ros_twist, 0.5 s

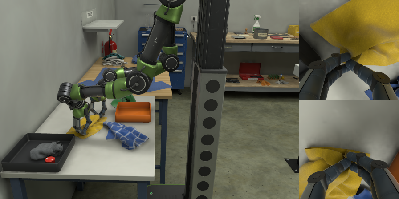R 454 -114 28, 0 0 -100, -92 -38 0, 0, tips 0 -5 145, 12 4 146, -12 5 147. L 494 93 32, 0 0 -100, -64 -77 0, 0, tips 0 2 143, 12 -6 146, -12 -3 146. Base. Camera 164 1305 686, 0 -93 -37, -100 -1 1

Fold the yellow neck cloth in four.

right_twist: {linear: {x: 0.000, y: 0.000, z: 0.000}, angular: {x: 0.00, y: 0.00, z: 0.00}}
right_gripper: {position: 0.000}
right_thumb: {thumb_x: 0.000, thumb_y: 0.000, thumb_z: 0.000}
right_index: {index_x: 0.000, index_y: 0.000, index_z: 0.000}
right_middle: {middle_x: 0.000, middle_y: 0.000, middle_z: 0.000}
left_twist: {linear: {x: 0.000, y: -0.002, z: -0.011}, angular: {x: 0.00, y: 0.00, z: 0.00}}
left_gripper: {position: 0.000}
left_thumb: {thumb_x: 0.000, thumb_y: 0.000, thumb_z: 0.000}
left_index: {index_x: 0.000, index_y: 0.000, index_z: 0.000}
left_middle: {middle_x: 0.000, middle_y: 0.000, middle_z: 0.000}
cmd_vel: {linear: {x: 0.000, y: 0.000}, angular: {z: 0.000}}
